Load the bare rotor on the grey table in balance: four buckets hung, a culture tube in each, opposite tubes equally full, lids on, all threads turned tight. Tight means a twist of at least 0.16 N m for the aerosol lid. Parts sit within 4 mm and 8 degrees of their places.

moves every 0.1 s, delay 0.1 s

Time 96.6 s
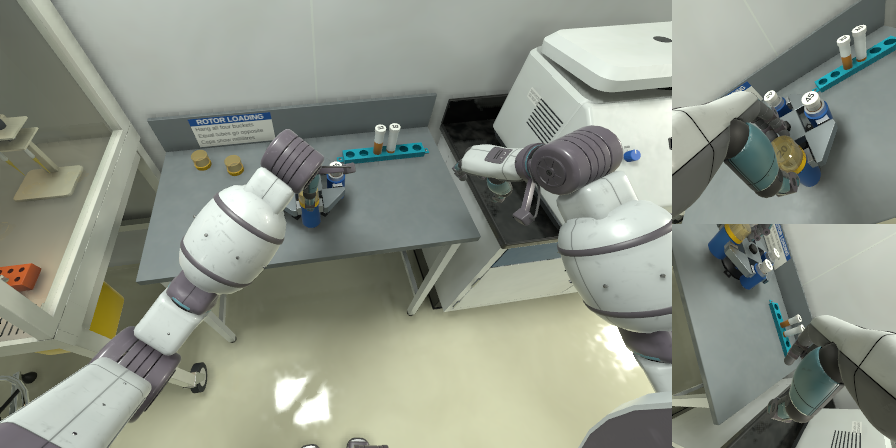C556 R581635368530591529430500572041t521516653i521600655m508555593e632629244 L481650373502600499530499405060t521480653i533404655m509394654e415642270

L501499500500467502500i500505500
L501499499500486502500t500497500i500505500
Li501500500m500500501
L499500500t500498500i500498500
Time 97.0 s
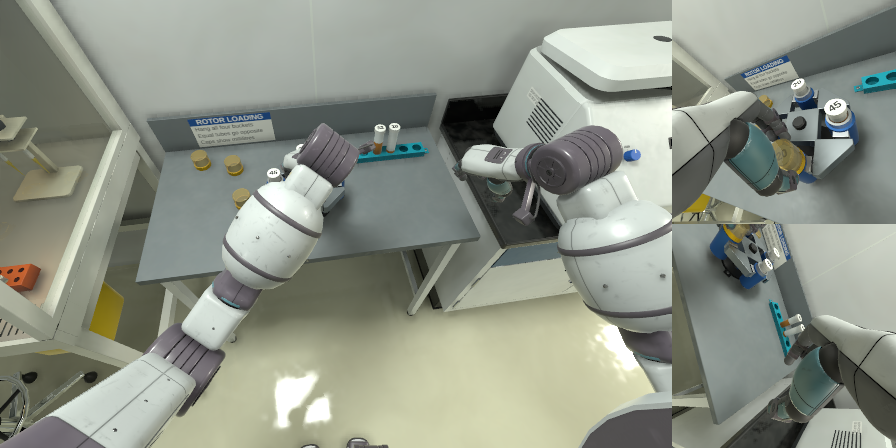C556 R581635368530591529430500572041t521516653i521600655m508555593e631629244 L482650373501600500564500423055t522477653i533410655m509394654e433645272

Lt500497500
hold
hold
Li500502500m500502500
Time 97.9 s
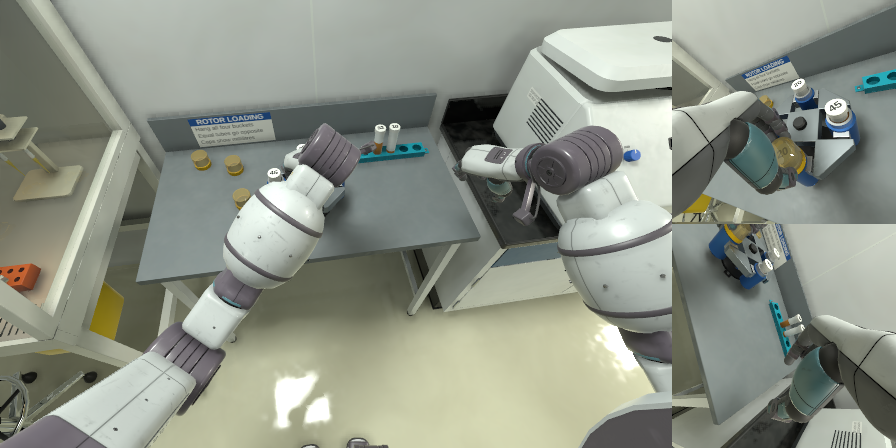C556 R581635368530591529430500572041t521516653i521600655m508555593e632629244 L482650373500600500564500423047t522472652i534409654m509400654e434645273

L500501500500523500500i499510499m500503500
L499501500500540500500t501489498i499511498
L498501500500553500500i499511498m500502500e435487492
L498502500500559500500
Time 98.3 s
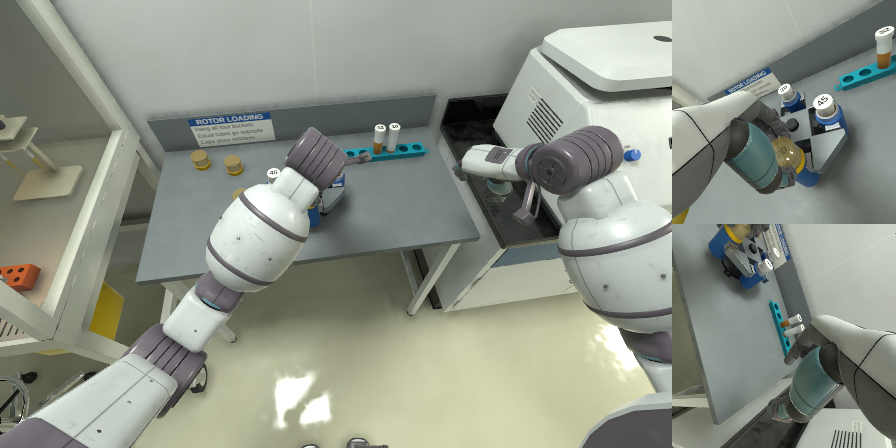C556 R581635368530591529430500572041t521516653i521600655m508555593e631629244 L482650373499600500538500408044t521471652i534409655m509404653e423643271

L498502500499560499500
L499502500499558498500
L499502501499555498500
L499502501499552498500t503488498i499511498
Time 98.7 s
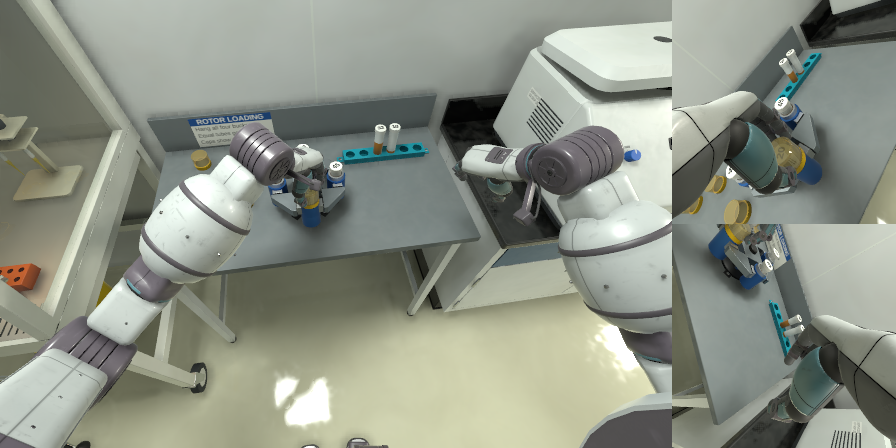C556 R581634368530591530430500572041t521516653i521600655m508555593e632629244 L482650373498600500455499411043t521471652i534410655m509405653e397632272

L499502501499551499500
L500502501499551499500e497475529
L500502501498551499500
L501502501498549500500
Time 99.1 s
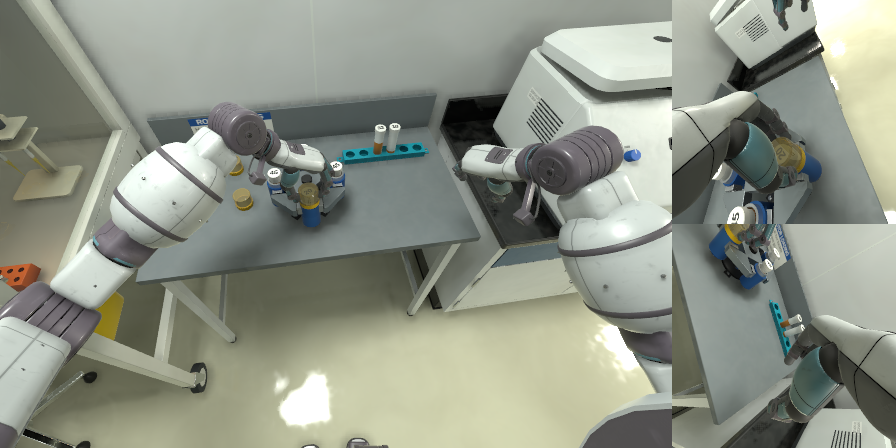C556 R581635368530591529430500572041t521516653i521600655m508555593e632629244 L481650373499600501406499466043t522471653i534410655m509405653e388620283

L501502501499540500500
L501501501499523500500
hold
hold
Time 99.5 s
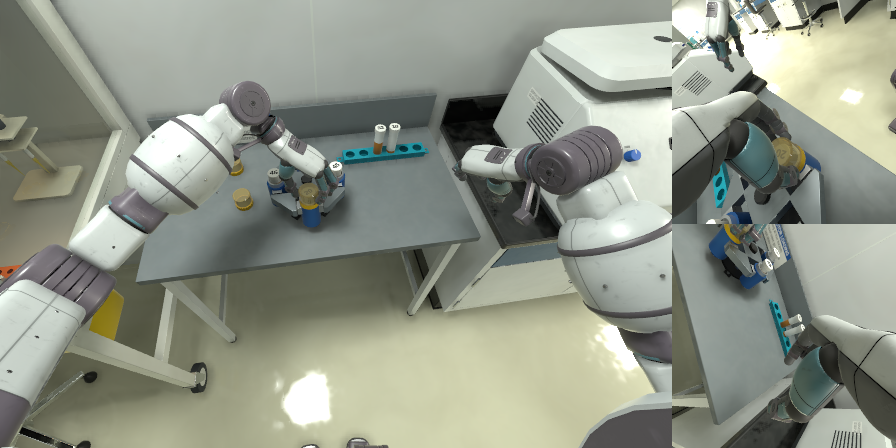C556 R581635368530591529430500572041t521516653i521600655m508555593e631629244 L481650373501600501402501520044t525472653i534411654m509405653e393613294

Lt497487498
Lt499493499i499505499
Lt500501500i500501500
Li500499500m500499500
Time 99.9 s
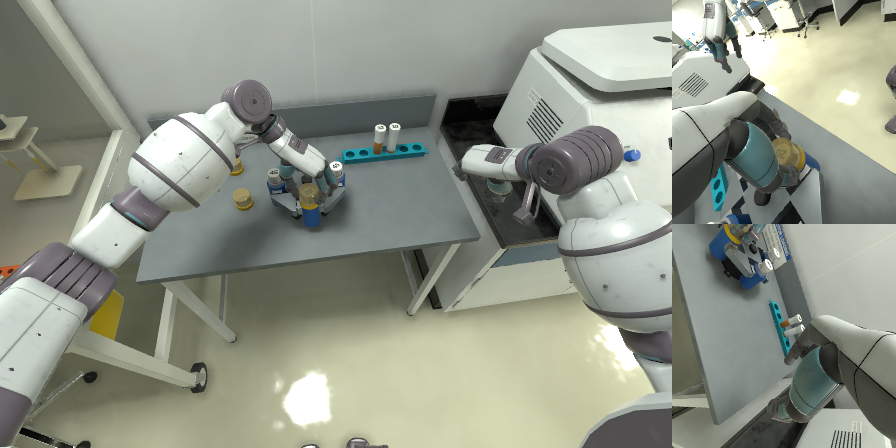C556 R581635368530591529430500572041t521516653i521600655m508555593e632629244 L481650373500600500402500520044t525472653i534410655m509405653e394613294

L500502500t500501500
L500501500500493500500i500499500m500498500
L500501500500480500500t500501500i500499500m500498500
L500500500500467500500t500505500i500495500m500495500
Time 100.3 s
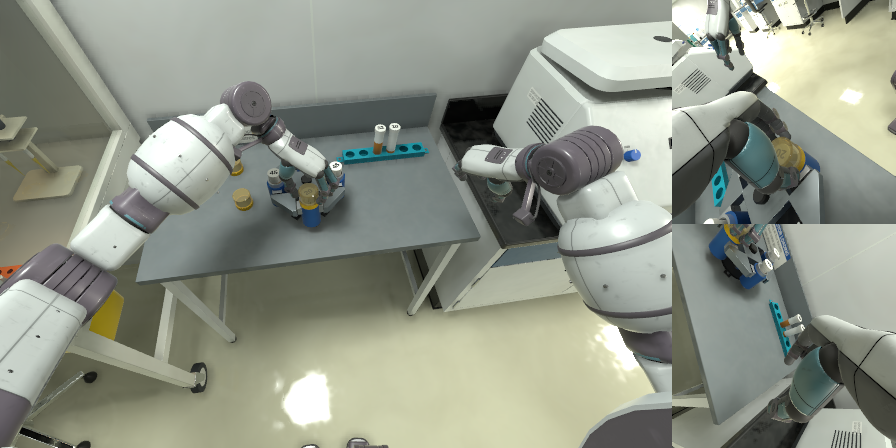C556 R581635368530591529430500572041t521516653i521600655m508555593e632629244 L482650373500600500401500513048t525474653i534408655m509403653e393614293

L499500499501457500500t498511500i500490500m500493501
L500499499501452499500t497501500i499500500m500503501
L500500499501451499500t497499500i499500500m500504501e497524467
L501499500501455499500t498499500i499500500
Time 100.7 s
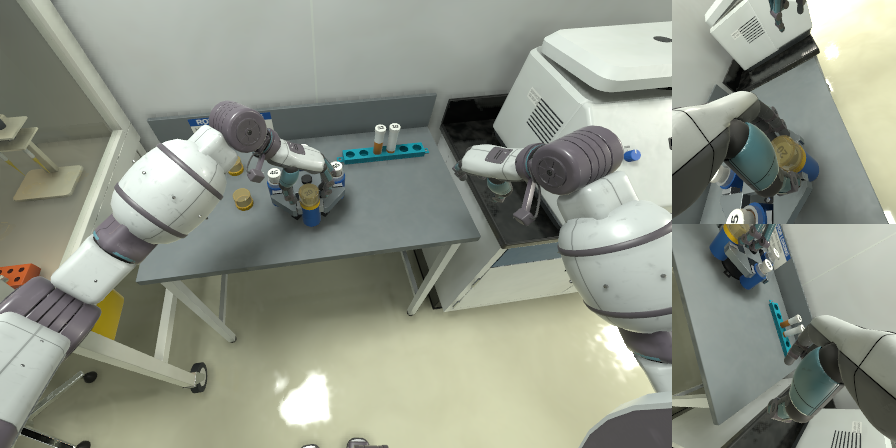C556 R581635368530591530430500572041t521516653i521600655m508555593e632629244 L481650373499600499412499452057t522480653i534403655m509401654e388620282

L502499499502461499500i500498500m500505500
L501499500502471500500t500501500
L500500500501485500500m500505500
Lm500505500
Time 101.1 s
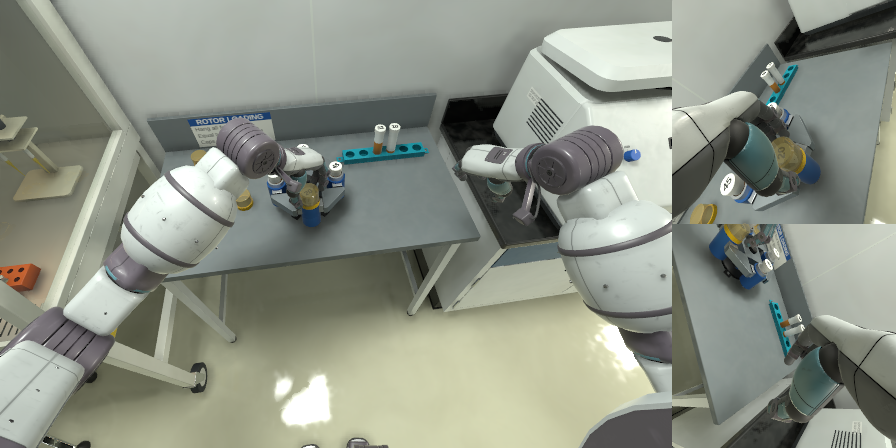C556 R581635368530591529430500572041t521516653i521600655m508555593e631629244 L482650373500600499446500416054t521480653i533402655m509407654e392629274

Lm500505500
Lm500505500
Lm500505500
Lt500499500i500501500m501500500
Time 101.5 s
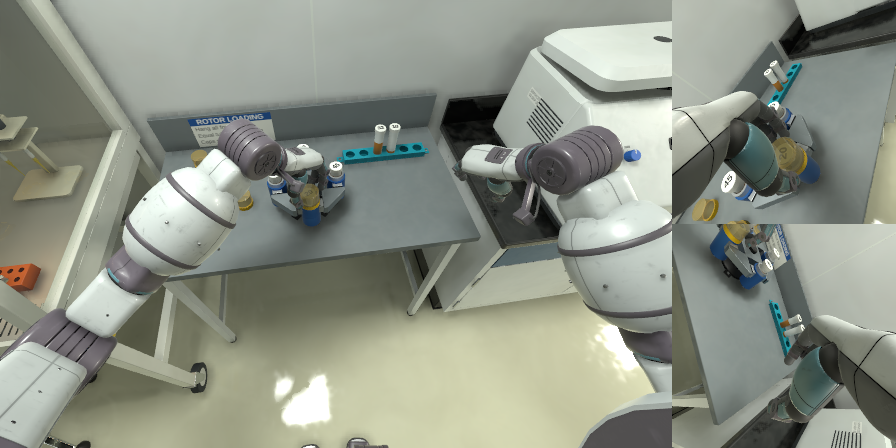C556 R581635368530591529430500572041t521516653i521600655m508555593e632629244 L482650373500600500447500415051t521480653i533402655m509413655e393629273

L500500500500505500500t500494499i500503499m500501499
L499500500500512500500t501487498i500507499m500504498
L499500500500518500500t501486498i500507499m500506498
L500500500500522500500m500507498
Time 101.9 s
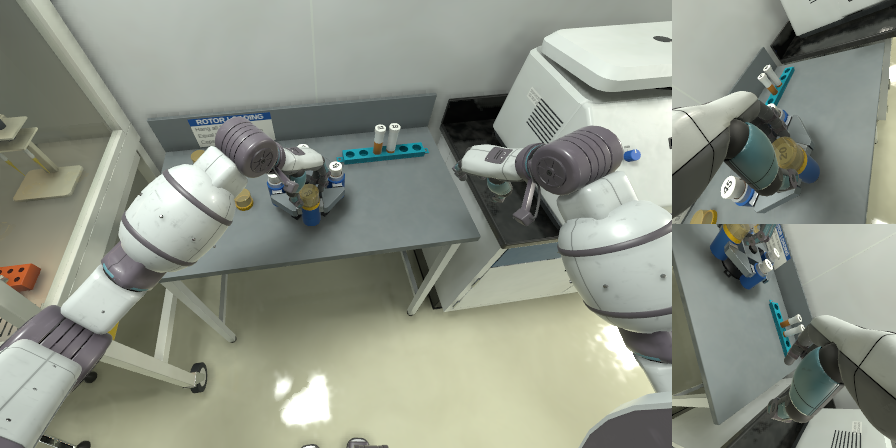C556 R581635368530591529430500572041t521516653i521600655m508555593e632629244 L481650373500600500438500422044t523475653i533407654m509413654e391628274

L500500500500521500500t498488499i500504500m500509498
L501500500500518500500t496489498
L501500500499511500500t495489498
L500501500499505500500t494488498
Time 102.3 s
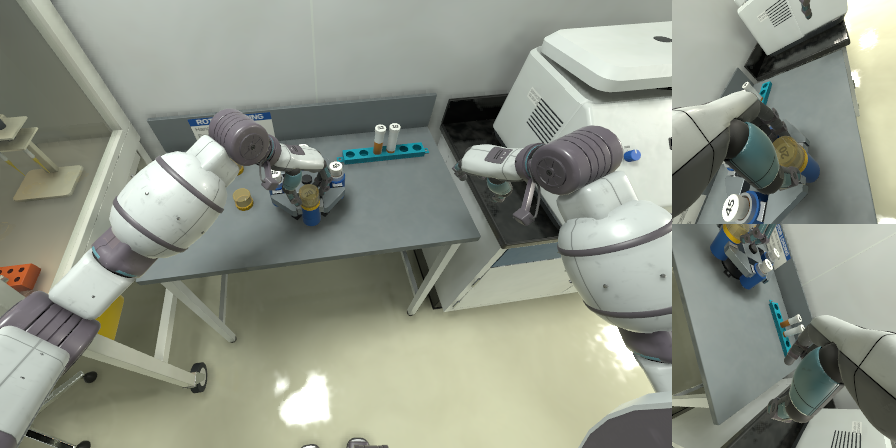C556 R581635368530591529430500572041t521516653i521600655m508555593e632629244 L481650373500600501419500442042t526474653i533409654m508415654e388623278

hold
hold
Lt496493499i500502500m500505499
Lt499499500i500501500m500501500
Lt500501500i500499500m500499500
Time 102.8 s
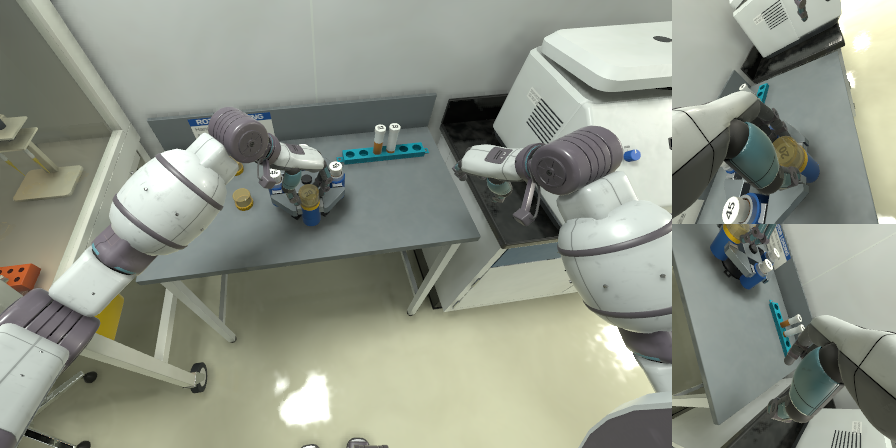C556 R581635368530591529430500572041t521516653i521600655m508555593e632629244 L481650373500600500418500443043t525474653i534409654m508414655e387622279

hold
Lt500501500i500499500m500499500
L500500500i500499500m500499500
L500497500t499504500i500496500m500496500
L500492500500499500500t497508500i500493500m501488500
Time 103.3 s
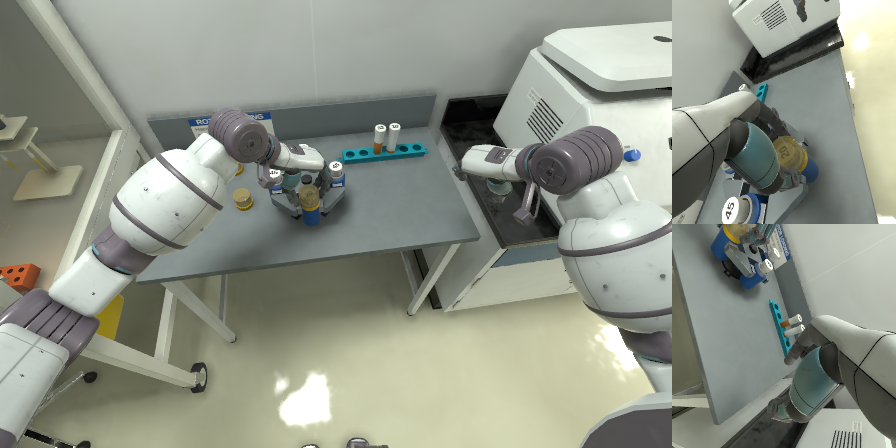C556 R581635368530591529430500572041t521516653i521600655m508555593e632629244 L481650373500600500417500444046t526477653i534407654m508413655e387622279

L499478501500495500500t497506500m501488500
L495467502500489500500t497499500i500501500m501497500
L477468509500481500500t498500500i500499500m500499500
L458479516500474500500t499502500i500498500m500498500
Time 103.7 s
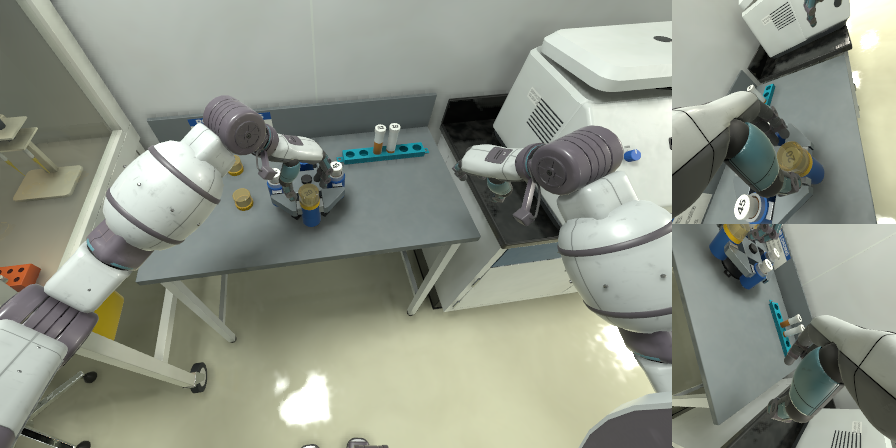C556 R581635368530591529430500572041t521516653i521600655m508555593e632629244 L481642373500600500422500437060t523482653i534402654m509402655e387620280

L444489521500471499500t499503500
L441496523500472499500
L439502523500473500500
L441506523500472501500
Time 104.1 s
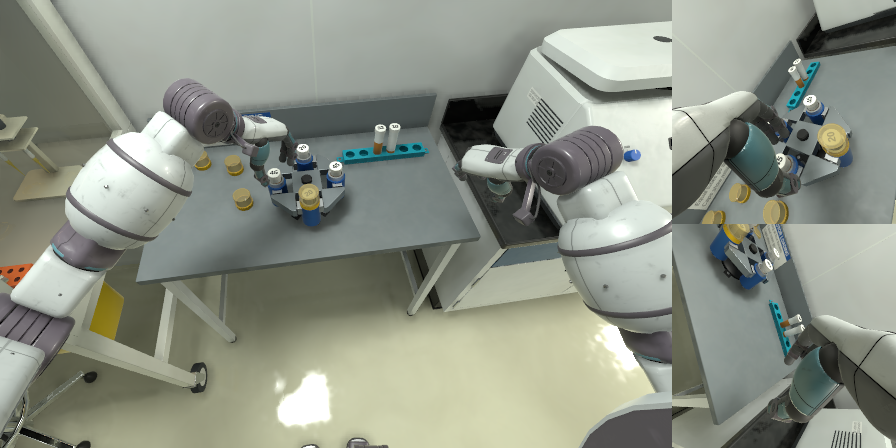C556 R581635368530591529430500572041t521516653i521600655m508555593e632629244 L460636381501600499452500412063t522484653i534400654m509400655e380619275

L444516522501469501500
L451530520501466501500
L464546514500466501500
L479555509500468501500
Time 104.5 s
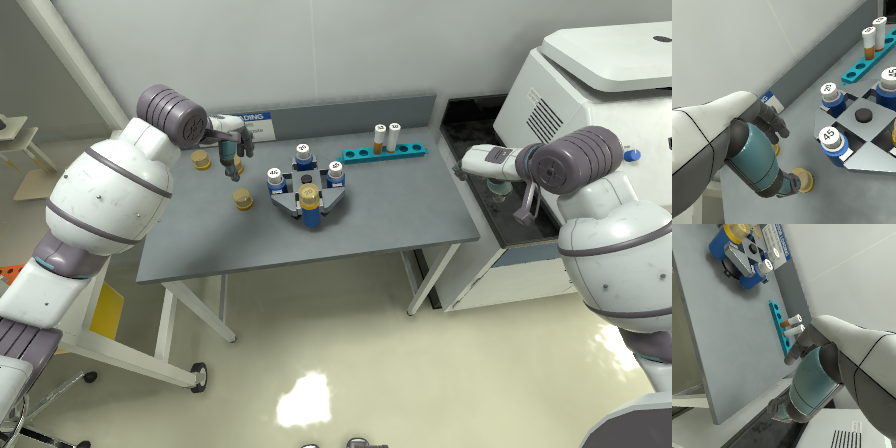C556 R581635368530591529430500572041t521516653i521600655m508555593e632629244 L436642390501600500496500400063t522484653i534400654m509400655e379621270

L491552504501474502500
L499540501501482502500
L502522500501491502500
L501509499
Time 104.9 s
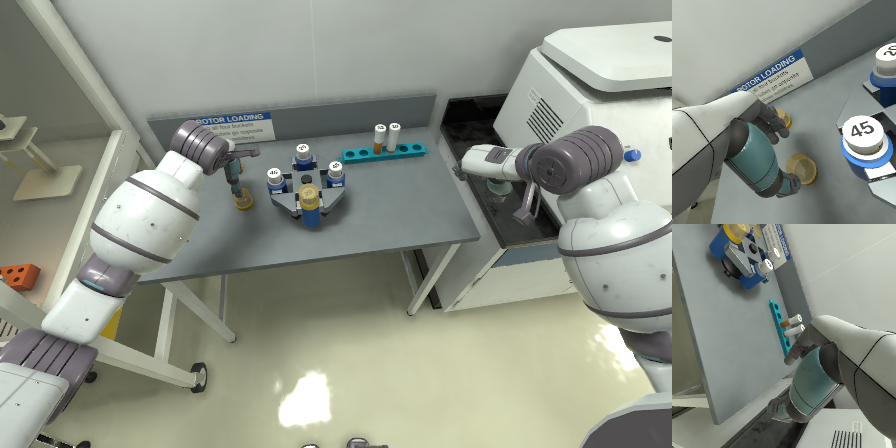C556 R581635368530591529430500572041t521516653i521600655m508555593e631629244 L430662392501600500534499406063t522484653i534400654m509400655e389631266

L500502499
L501502499500500500500
L501501500
hold
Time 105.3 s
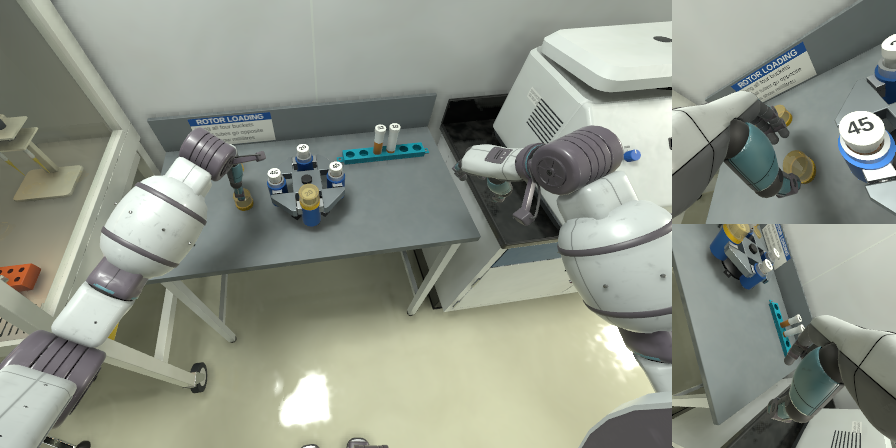C556 R581635368530591529430500572041t521516653i521600655m508555593e632629244 L430665392500600500536500407063t522484653i534400654m509400655e390632266

L500501500t500498500i500501500m500502500
L500513500t500494500i500505500m500505500
L499526499m500505500
L500531499t500495500i500505500m500505500e502505494
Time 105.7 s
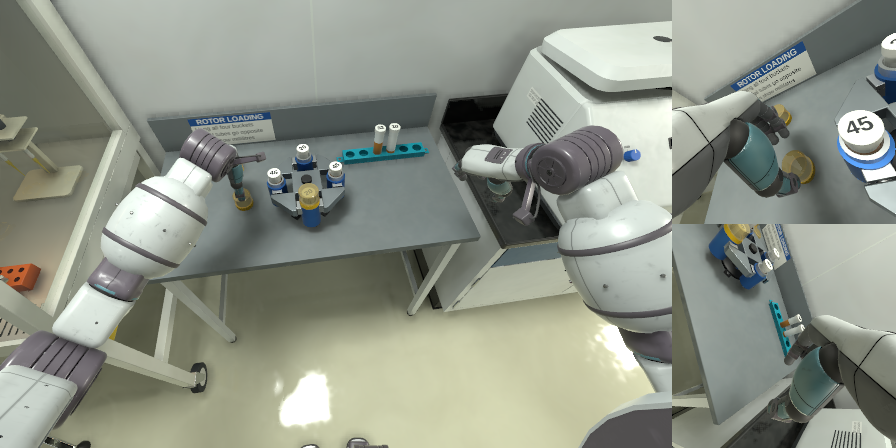C556 R581635368530591529430500572041t521516653i521600655m508555593e632629244 L430667393500600500536500407060t522482653i534401654m509402655e390632266

L500525500t500496500i500505500m500505500
L500515500t500496500m500505500
L500506500t500496500i500504500m500505500
Lt500496500i500504500m500505500
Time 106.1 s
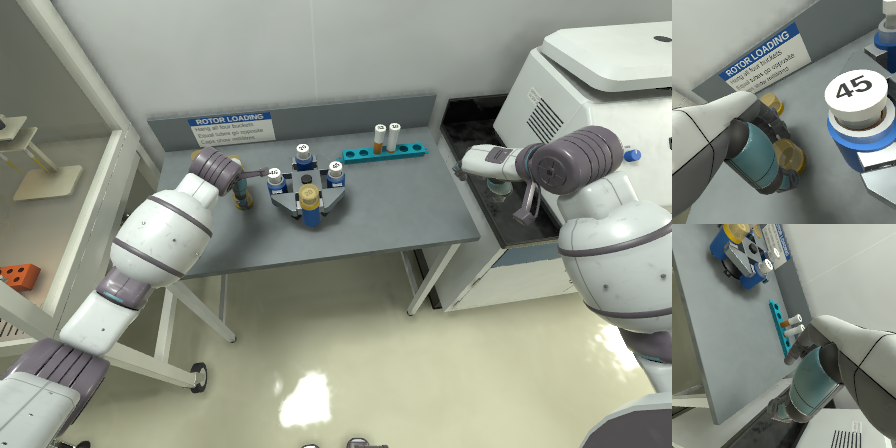C556 R581635368530591529430500572041t521516653i521600655m508555593e632629244 L430677392500600500536500407047t522476654i534408654m509409655e391634263

Lt500501500i500504501m500500499
Li500504500m500499499
Lt500494499i500501500m500503499
Lt500487498i499502499m500506499
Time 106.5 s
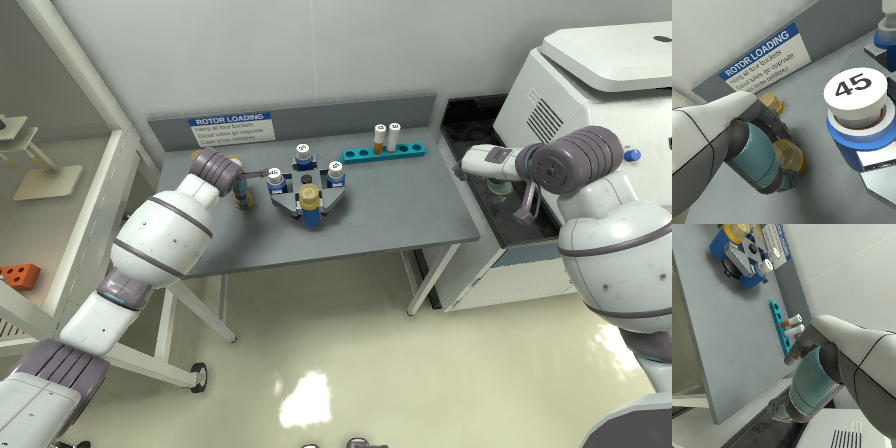C556 R581635368530591529430500572041t521516653i521600655m508555593e632629244 L430677392500600500536500407046t522477654i534412655m509409654e391634263

Lt501482497i499504499m500508499
Lt501484497i499506498m500508498
Lm500509498
L500496500500499500500
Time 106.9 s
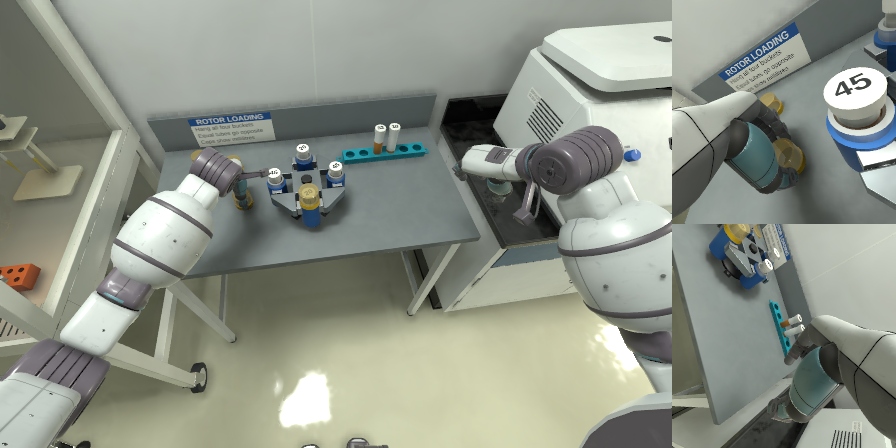C556 R581635368530591529430500572041t521516653i521600655m508555593e632629244 L430677392500600500536500407042t522474653i533411655m509410655e391634263

L500481500500496500500
L500464500500492500500
L500451500500488500500
L501445500499484500500e509493522
